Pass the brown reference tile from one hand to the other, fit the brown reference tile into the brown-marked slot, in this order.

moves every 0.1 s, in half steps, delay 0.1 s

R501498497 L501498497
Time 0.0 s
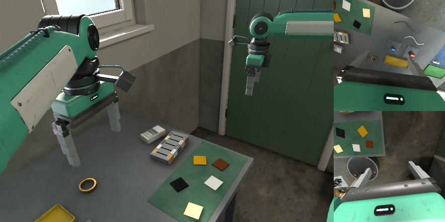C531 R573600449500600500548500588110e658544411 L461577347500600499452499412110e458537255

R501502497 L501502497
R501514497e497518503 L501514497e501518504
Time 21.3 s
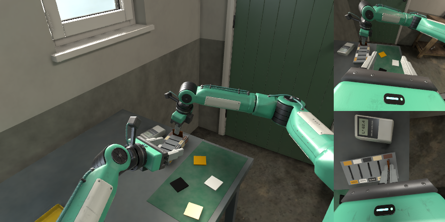C531 R503661468478597514550499586004e605619437 L499616392564536567572500431072e449607263

hold
R501500497497500499520
R501498497
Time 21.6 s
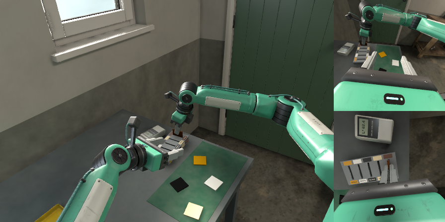C531 R503661468478597514550499586004e605619437 L499617392564536567572500431072e449607263

R499496498
R501490496
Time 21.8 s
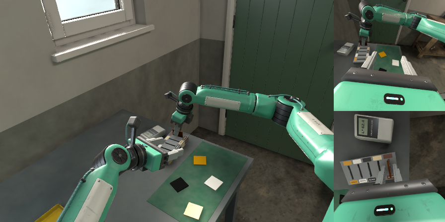C531 R503662468478597512551500586024e604619437 L499617392564537567572500431072e449607263

R501478496e498486501
R503462497502500499516e496482501
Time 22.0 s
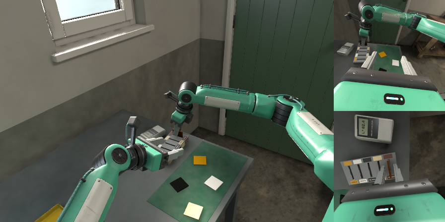C531 R503661468478597512550500586024e604618437 L499617392564536567572500431072e449607263

R505438496
R508418493500500500520
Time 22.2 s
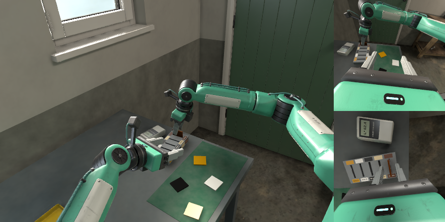C531 R503657468479597513550499586040e604616437 L499617392564536567572500431072e449607263

R512406492
R514408491500500500520
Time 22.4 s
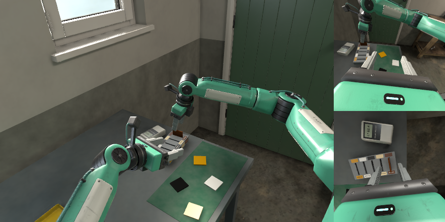C531 R504648467478597513550500586060e604613437 L499617392564536567572500431072e449607263

R510428492
R506450494
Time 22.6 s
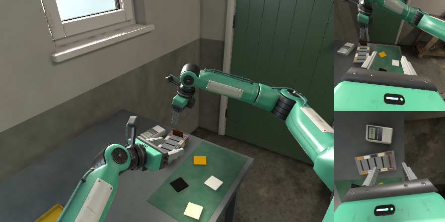C531 R505638466478597513550500586080e604611438 L499617392564536567572500431072e449607263

R504474494
hold
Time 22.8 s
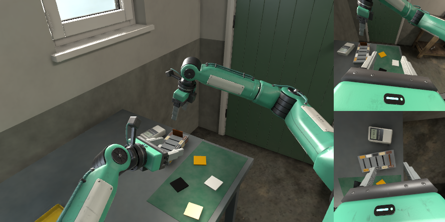C531 R506634466478597513551500586080e603611438 L499617392564536567572500431072e449607263

hold
hold
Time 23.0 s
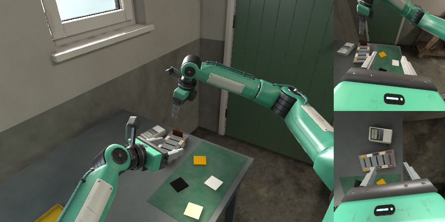C531 R506634466479597513551500586080e603611437 L499617392564536567572500431072e449607263

hold
hold
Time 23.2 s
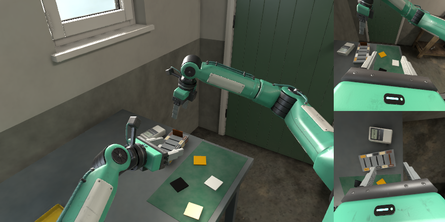C531 R506634466479597513551500586080e603611437 L499617392564536567572500431072e449607263

hold
hold
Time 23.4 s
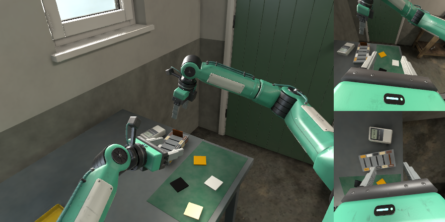C531 R506634466479597513551500586080e603611437 L499617392564536567572500431072e449607263

hold
hold
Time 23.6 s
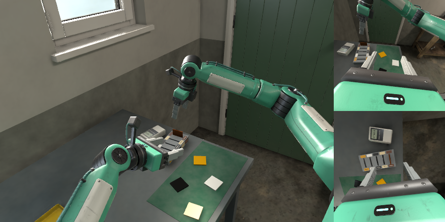C531 R506634466479597513551500586080e603611437 L499617392564536567572500431072e449607263

done
